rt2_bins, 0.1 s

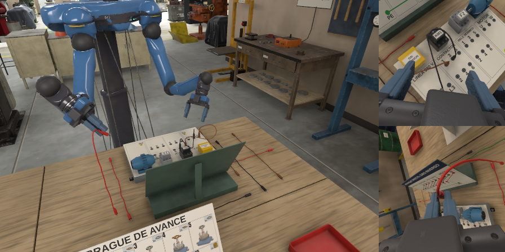R 606 -451 401, 63 37 -68, -37 -63 -68, 11. L 555 79 215, 16 -59 -79, -97 -26 0, 94. Base. Camera 1334 -754 846, -60 61 -51, 72 69 -2

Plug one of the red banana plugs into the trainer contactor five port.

0 127 148 139 137 125 126 255 128 128 128 128 128 128 0 128 128 128
